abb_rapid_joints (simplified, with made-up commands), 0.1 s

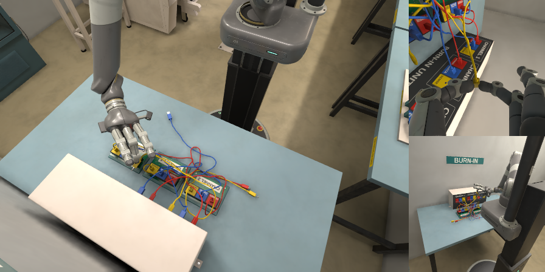R joints 50 62 11 98 -82 -79 31, 635 -150 220, 62 73 -29, -1 38 93, 7, tips 0 -17 157, 30 95 176, 0 13 160, -30 97 175. Torso joints 968. Base. Camera 778 135 839, -44 -20 -87, -43 90 1
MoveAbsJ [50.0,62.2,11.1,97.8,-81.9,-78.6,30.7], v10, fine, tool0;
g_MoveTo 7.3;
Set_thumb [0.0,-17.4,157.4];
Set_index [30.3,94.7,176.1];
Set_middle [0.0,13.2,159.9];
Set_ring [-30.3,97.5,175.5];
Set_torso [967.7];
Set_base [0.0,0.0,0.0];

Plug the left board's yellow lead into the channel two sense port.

MoveAbsJ [49.8,67.0,10.8,92.3,-82.1,-79.1,31.7], v300, fine, tool0;
g_MoveTo 0.0;
Set_thumb [0.0,-11.5,154.4];
Set_index [30.3,93.8,175.8];
Set_middle [0.0,4.6,155.4];
Set_ring [-30.3,95.6,175.9];
Set_base [0.1,0.0,0.0];
